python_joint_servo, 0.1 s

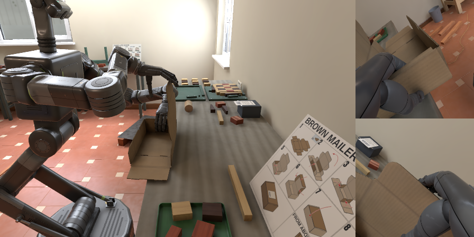R joints 92 22 -76 122 35 -96 79, 478 12 1043, 37 7 -93, 91 17 38, 96, tips 15 -12 123, 21 107 124, 4 106 126, -13 107 121, -27 103 103. L joints 40 28 -29 85 91 -93 -64, 437 117 806, -16 -24 -96, 13 96 -26, 4, tips 17 -39 123, 23 -58 125, 5 -57 123, -12 -57 120, -27 -57 109. Torso joints 251. Base. Camera 556 -932 1304, -2 92 -39, 100 1 -2
right.servo_j([1.607, 0.388, -1.330, 2.124, 0.618, -1.669, 1.385])
right.gripper.move(0.096)
right.move_thumb(0.015, -0.012, 0.123)
right.move_index(0.021, 0.107, 0.124)
right.move_middle(0.004, 0.106, 0.126)
right.move_ring(-0.013, 0.107, 0.121)
right.move_little(-0.027, 0.103, 0.103)
left.servo_j([0.702, 0.484, -0.503, 1.482, 1.590, -1.616, -1.116])
left.gripper.move(0.004)
left.move_thumb(0.017, -0.039, 0.123)
left.move_index(0.023, -0.058, 0.125)
left.move_middle(0.005, -0.057, 0.123)
left.move_ring(-0.012, -0.057, 0.120)
left.move_little(-0.027, -0.057, 0.109)
torso.move(0.251)
base.move(0.000, 0.000, 0.000)

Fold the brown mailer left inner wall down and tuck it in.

right.move_thumb(0.015, -0.011, 0.124)
right.move_index(0.021, 0.106, 0.124)
right.move_middle(0.004, 0.105, 0.126)
right.move_little(-0.028, 0.105, 0.103)
left.servo_j([0.779, 0.431, -0.530, 1.294, 1.661, -1.727, -1.104])
left.gripper.move(0.000)
left.move_thumb(0.014, -0.050, 0.119)
left.move_index(0.020, -0.046, 0.120)
left.move_middle(0.005, -0.052, 0.120)
left.move_ring(-0.012, -0.057, 0.121)
left.move_little(-0.027, -0.055, 0.109)
